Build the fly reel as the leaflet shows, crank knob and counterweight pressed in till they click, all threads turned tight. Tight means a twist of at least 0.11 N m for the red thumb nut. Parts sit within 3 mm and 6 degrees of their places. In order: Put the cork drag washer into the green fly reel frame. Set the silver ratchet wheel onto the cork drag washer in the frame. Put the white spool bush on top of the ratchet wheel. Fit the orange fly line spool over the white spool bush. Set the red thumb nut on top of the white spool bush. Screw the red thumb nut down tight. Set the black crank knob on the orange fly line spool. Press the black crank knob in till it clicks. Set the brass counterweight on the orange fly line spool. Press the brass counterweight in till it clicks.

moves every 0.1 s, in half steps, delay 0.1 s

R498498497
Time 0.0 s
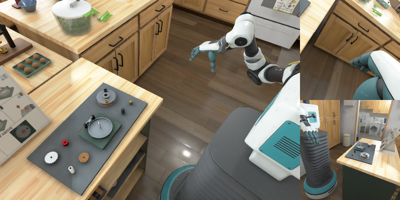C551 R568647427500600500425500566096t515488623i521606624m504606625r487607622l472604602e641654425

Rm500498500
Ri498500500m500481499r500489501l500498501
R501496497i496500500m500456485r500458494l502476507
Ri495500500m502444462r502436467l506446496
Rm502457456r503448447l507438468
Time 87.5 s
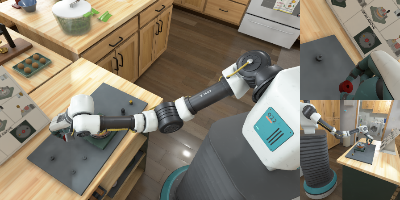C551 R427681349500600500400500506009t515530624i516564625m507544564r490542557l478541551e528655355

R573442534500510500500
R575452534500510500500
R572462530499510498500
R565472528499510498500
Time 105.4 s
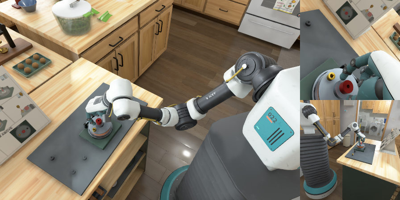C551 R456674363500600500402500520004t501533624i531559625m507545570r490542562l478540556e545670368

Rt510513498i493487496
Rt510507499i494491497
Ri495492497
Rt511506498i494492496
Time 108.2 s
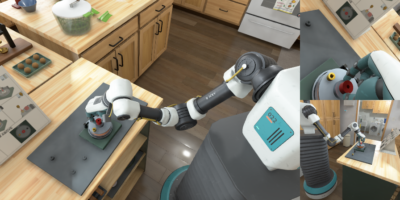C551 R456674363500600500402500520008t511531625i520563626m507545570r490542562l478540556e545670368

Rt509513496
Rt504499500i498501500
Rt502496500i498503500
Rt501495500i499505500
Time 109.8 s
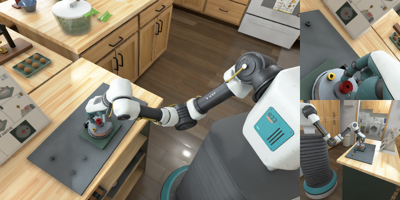C551 R456674363500600500402500520003t505534625i526560626m507545570r490542562l478540556e545670368

Rt511509497i494490496
R503498497t511510496i494490496
Rt511512496i495489496
hold
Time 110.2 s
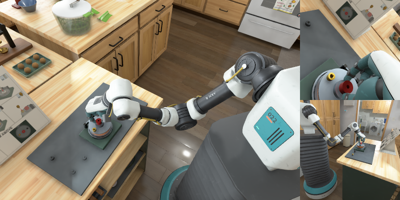C551 R456674363500600500402500520008t512531624i518563626m507545570r490542562l478540556e545670368

Rt508513496
Rt503498500i498502500
Rt502495500i498505500
Rt500495500i500505500
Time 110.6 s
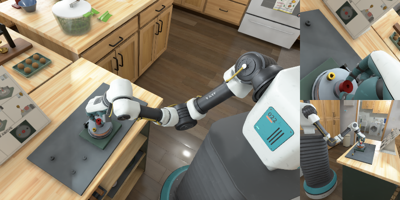C551 R456674363500600500402500520012t516528624i515565626m507545570r490542562l478540556e545670368

Rt493498500i506502500
Rt487502500i512498500
Rt484507500i514494500
Rt489508499i510492499
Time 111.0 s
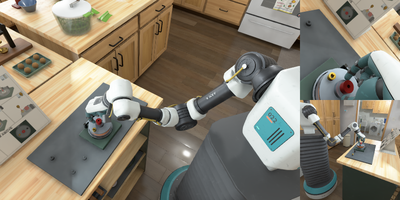C551 R456674362500600500402500520012t505528625i526566626m507545570r490542562l478540556e545670368

R502496499t498510499i503491499
Rt507512499i496488498
Rt510512499i493487497
Rt510507499i494491497
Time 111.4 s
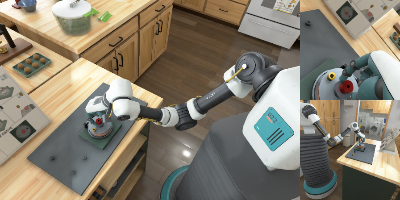C551 R456674363500600500402500520000t502536624i529557626m507545570r490542562l478540556e545670368

Rt510506499
Rt511507498i494492496
Rt511508498
Rt512509497i494491496
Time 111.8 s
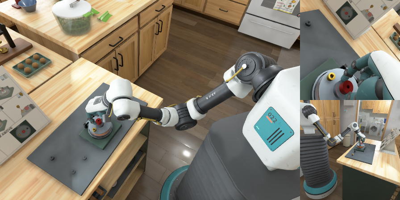C551 R456674363500600500402500520004t506533624i525560626m507545570r490542562l478540556e545670368

Rt512510497i494490496
Rt512511496i494489496
Ri495488496
Rt509513496i498488496
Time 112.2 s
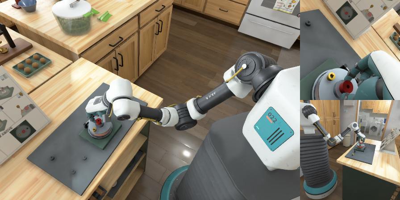C551 R456674363500600500402500520009t514530625i517563626m507545570r490542562l478540556e545670368

Rt503499500i498501500
Rt502496500i499504500
Ri499505500
Rt496497499i504503499
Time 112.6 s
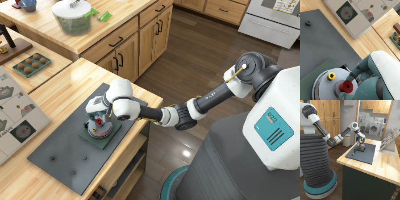C551 R456674363500600500402500520014t517527625i515566626m507545570r490542562l478540556e545670368

Rt489500500i510500500
Rt484505500i514495500
Rt486507500i513493500
Rt494509499i506492499
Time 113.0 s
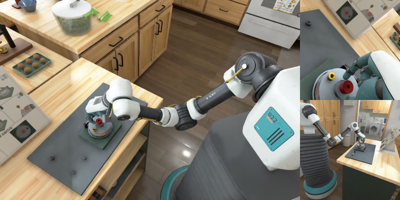C551 R456674363500600500402500520010t502529625i529564626m507545570r490542562l478540556e545670368

Rt504511499i498490498
Rt509513499i493487497
Rt511508500
Rt510507499i494492497
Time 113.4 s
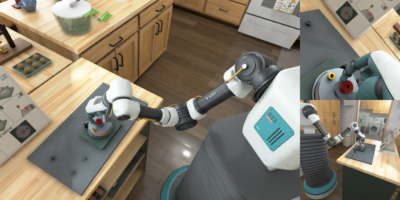C551 R456674363500600500402500520000t503536624i528557625m507545570r490542562l478540556e545670368

Rt510507499
Rt511507497i494492496
Rt511508497i494491496
Rt512509496i494491496
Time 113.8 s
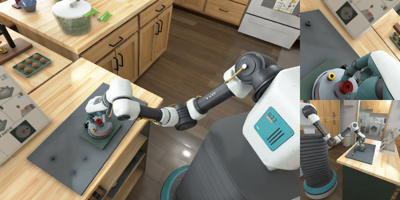C551 R456674363500600500402500520005t507533624i524560626m507545570r490542562l478540556e545670368

Rt511511496i494490496
Rt511512496i495489496
hold
Rt504500500i497501500
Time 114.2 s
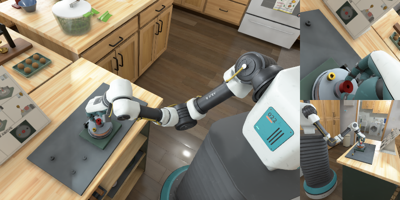C551 R456674363500600500402500520009t515530624i516563625m507545570r490542562l478540556e545670368

Rt502497500i498503500
Rt502496500i499505500
Rt498497500i501503500
Rt492499500i508501500
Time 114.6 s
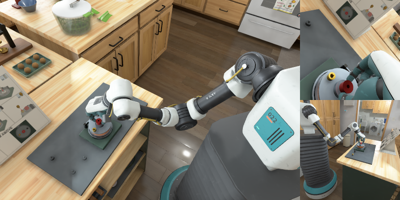C551 R456674363500600500402500520015t517526624i515567626m507545570r490542562l478540556e545670368

Rt486503500i513497500
Rt485507500i514493500
Rt491508499i509492499
Rt500510499i501491499
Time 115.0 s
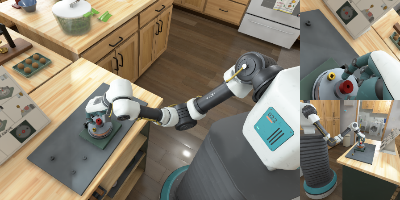C551 R456674363500600500402500520007t500531625i530562626m507545570r490542562l478540556e545670368

Rt507512498i494488497
Rt510512499i493488497
Rt510507499i494491497
Rt510507499i495492497
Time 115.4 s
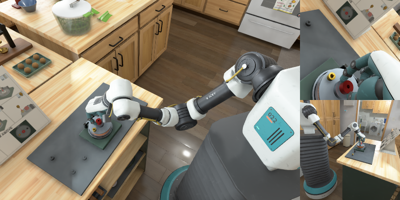C551 R456674363500600500402500520000t503536624i528558626m507545570r490542562l478540556e545670368

Rt511507498i494492496
Rt511508498
Rt512509497i494491496
Rt511510496i494490496
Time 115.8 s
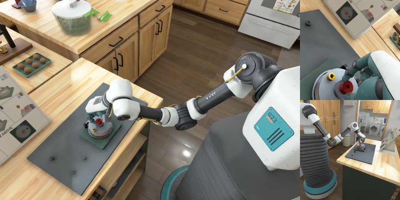C551 R456674363500600500402500520006t507532624i523561626m507545570r490542562l478540556e545670368

Rt511511496i494489496
Rt510512496
hold
Rt503499500i498502500
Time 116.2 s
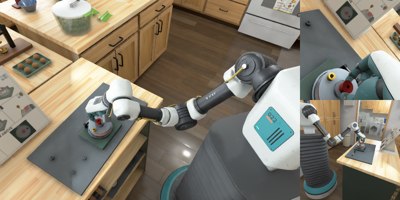C551 R456674363500600500402500520009t515530624i516563626m507545570r490542562l478540556e545670368

Rt502496500i499505500
Rt500496500
Rt495497500i505503500
Rt488501500i511499500
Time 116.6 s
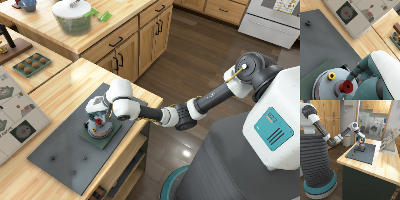C551 R456674363500600500402500520015t516526624i516568626m507545570r490542562l478540556e545670368

Rt484506500i514495500
Rt487508500i511492500
Rt496509499i504491499
Rt505511499i497489498
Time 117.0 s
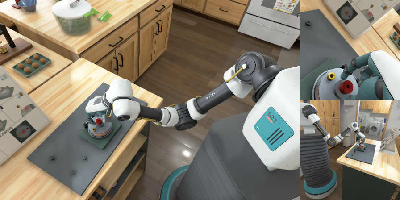C551 R456674363500600500402500520005t500533625i530560626m507545570r490542562l478540556e545670368

Rt510513498i493487496
Rt511507499i494491497
hold
Rt511507499i495492497
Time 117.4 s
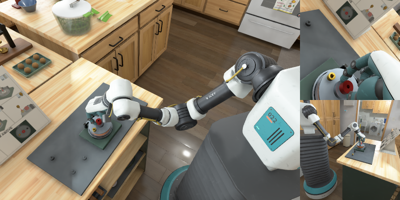C551 R456674363500600500402500520001t504535624i527558625m507545570r490542562l478540556e545670368

Rt511508498i494492496
Rt511508497i493491496
Rt512509496
Rt511511496i494489496
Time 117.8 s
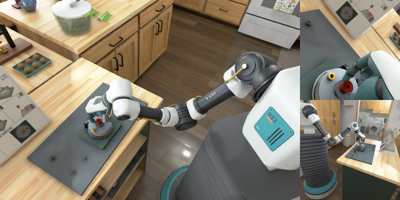C551 R456674363500600500402500520007t509531624i521562626m507545570r490542562l478540556e545670368

Rt511512496
hold
Rt504500500i498501500
Rt502497500i499504500
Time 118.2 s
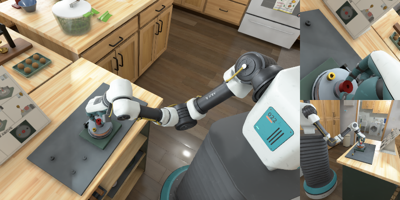C551 R456674363500600500402500520009t516530624i516563626m507545570r490542562l478540556e545670368

Rt501496500i499505500
Rt497497500i502503500
R502498499t490499500i508500500
Rt485504500i514496500
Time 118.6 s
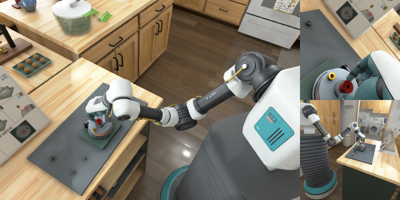C551 R456674363500600500402500520015t513526625i518568626m507545570r490542562l478540556e545670368

Rt485507500i514493500
Rt492509499i507492499
Rt502511499i499490498
Rt509512498i494488497
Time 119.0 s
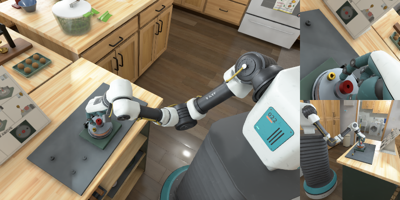C551 R456675363500600500402500520002t500535624i530559625m507545570r490542562l478540556e545670368

Rt510511498i493488496
Rt510506499i494491497
Rt511506499i495492497
Ri494492497
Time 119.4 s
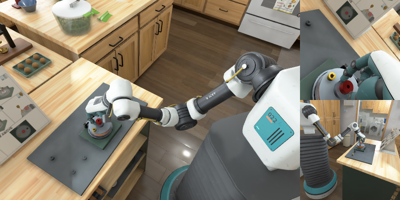C551 R456674363500600500402500520002t504535624i527559625m507545570r490542562l478540556e545670368

Rt511508497
Rt512509497i494491496
Rt512510496i494490495
Rt511511496
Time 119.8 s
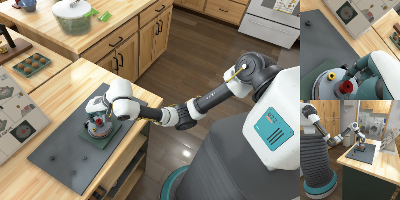C551 R456675363500600500402500520007t509531624i521562626m507545570r490542562l478540556e545670368

Rt510512496i496488496
Rt508513496
Rt503498500i497503500
Rt502495500i499505500
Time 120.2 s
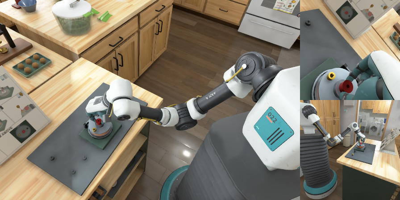C551 R456675363500600500402500520010t516530624i515564625m507545570r490542562l478540556e545671368

Rt499496500i501505500
Rt493498500i506502500
Rt487502500i512498500
Rt484506500i514494500
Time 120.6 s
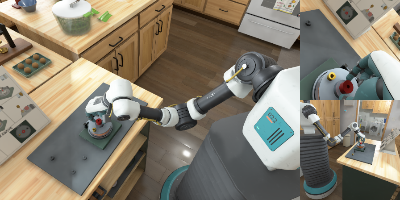C551 R456674363500600500402500520015t510526624i521567625m507545570r490542562l478540556e545670368

Rt489508500i510492500
Rt498510499i503491499
Rt507512499i496488498
Rt510513498i493487496
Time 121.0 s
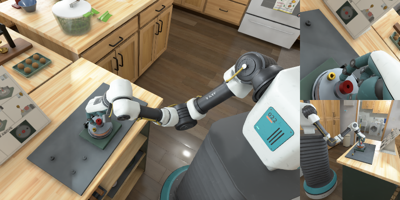C551 R456674363500600500402500520000t502536624i530558625m507545570r490542562l478540556e545670368

Rt510507499i494491497
Rt510506499
Rt511506499i494492497
Rt511507498i494492496
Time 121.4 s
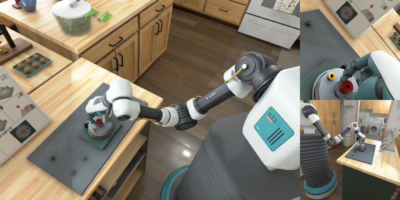C551 R456674363500600500402500520002t504535624i527559626m507545570r490542562l478540556e545670368

Rt511508497i493491496
Rt512510497i494490496
Rt511511496i494489496
Rt510512496
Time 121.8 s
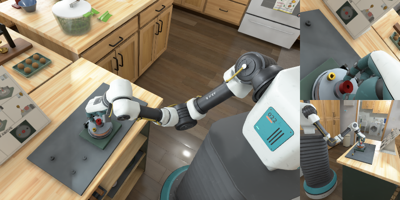C551 R456674363500600500402500520008t511530625i519562626m507545570r490542562l478540556e545670368

Rt509513496
Rt503499500i498502500
Rt502496500i498505500
Ri499505500
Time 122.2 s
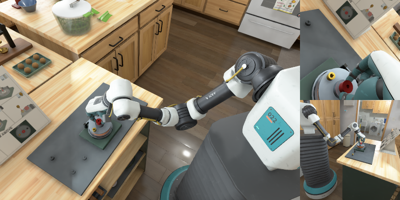C551 R456675363500600500402500520012t516528625i515565626m507545570r490542562l478540556e545670368

Rt496497500i503503500
Rt489501500i510499500
Rt484505500i514495500
Rt486508499i513493499
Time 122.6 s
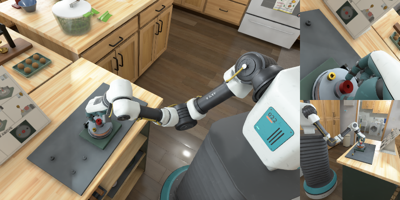C551 R456675363500600500402500520013t506527625i524566626m507545570r490542562l478540556e545670368

Rt495509499i506492499
Rt504511499i498490498
Rt509512499i493487497
Rt511508500i494490498
